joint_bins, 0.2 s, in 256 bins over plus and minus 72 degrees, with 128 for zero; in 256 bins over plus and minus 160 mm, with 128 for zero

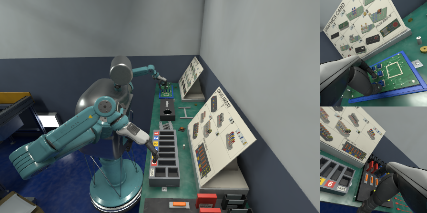R joints 85 119 -21 134 106 -89 47, 339 -419 241, 0 0 -100, 94 -35 0, 96, tips 15 -12 123, 21 106 124, 4 106 125. L joints 122 118 -93 120 73 -67 26, 392 567 57, 0 0 -100, -92 -39 0, 12, tips 15 -28 124, 15 -66 126, 6 -44 74. Torso joints 135. Base. Camera 440 -841 701, -5 86 -52, 100 4 -3

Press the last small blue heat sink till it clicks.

128 128 128 128 128 128 128 255 128 128 128 128 128 128 128 128 128 128 128 128 128 129 129 126 31 128 128 128 128 128 128 128 128 128 128 128 128 128
